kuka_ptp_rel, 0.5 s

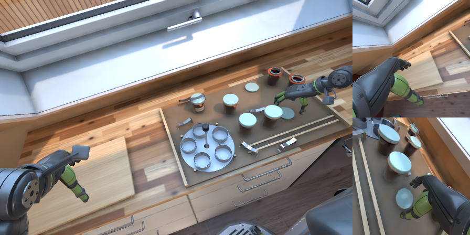R joints 55 101 -66 107 109 -43 -27, 388 -463 54, 0 -1 -100, 90 43 0, 82, tips 15 -2 124, 24 95 125, 6 95 125, -10 40 66, -21 39 60. L joints 106 66 -66 103 83 -96 35, 463 336 306, 0 0 -100, -100 0 0, 96, tips 15 12 123, 21 -106 124, 4 -106 125, -13 -107 122, -28 -104 102. Torso joints 434. Base. Camera 149 156 720, 60 -23 -77, -53 -84 -16

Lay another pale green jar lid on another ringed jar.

R: PTP_REL {A1 -1.36, A2 -0.98, A3 -1.58, A4 -0.34, A5 -0.81, A6 2.32, A7 -0.12}
R: GRIP(82.5)
